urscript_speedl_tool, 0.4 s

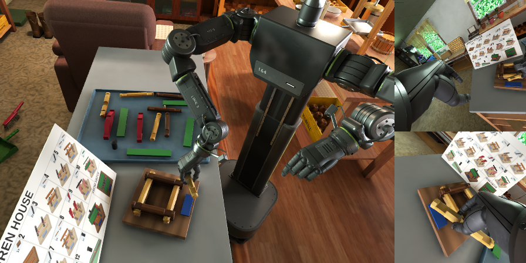R 57 752 485, 14 98 -14, -94 9 -33, 7, tips 13 26 104, 13 53 105, 5 38 52, -8 35 47, -18 35 43. L 277 486 357, -29 96 -1, 83 25 49, 18, tips 13 -18 104, 13 -61 105, 5 -37 62, -8 -34 56, -18 -33 50. Base. Camera 861, 8 72 69, 99 -11 0

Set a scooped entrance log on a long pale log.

speedl(in_tool([0.024, -0.025, 0.027, -0.10, -0.01, -0.01]), a=5) # right
rq_move(255) # right
set_thumb([0.000, 0.000, 0.000]) # right
set_index([0.000, 0.000, 0.000]) # right
set_middle([0.000, 0.000, 0.000]) # right
set_ring([0.000, 0.000, 0.000]) # right
set_little([0.000, 0.000, 0.000]) # right
speedl(in_tool([0.000, 0.000, 0.000, 0.00, 0.00, 0.00]), a=5) # left
rq_move(199) # left
set_thumb([0.000, 0.000, 0.000]) # left
set_index([0.000, 0.000, 0.000]) # left
set_middle([0.000, 0.000, 0.000]) # left
set_ring([0.000, 0.000, 0.000]) # left
set_little([0.000, 0.000, 0.000]) # left
set_base([0.000, 0.000, 0.000])
